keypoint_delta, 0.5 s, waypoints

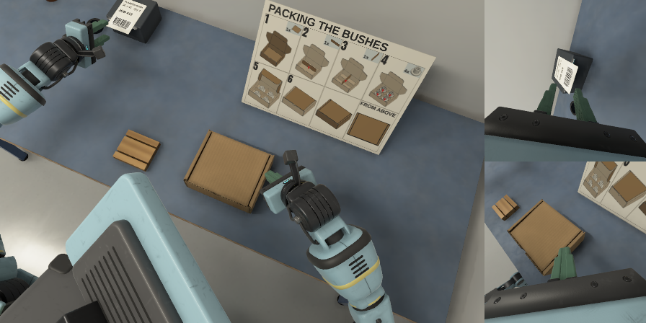R 66 856 274, -34 77 54, 85 1 52, 0. L -393 869 710, 34 46 82, -17 89 -43, 34. Base. Camera 990, 0 94 34, 100 0 0

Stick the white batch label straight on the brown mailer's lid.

R500500500496500498504500502 L511548528512473517507467504 B500500500
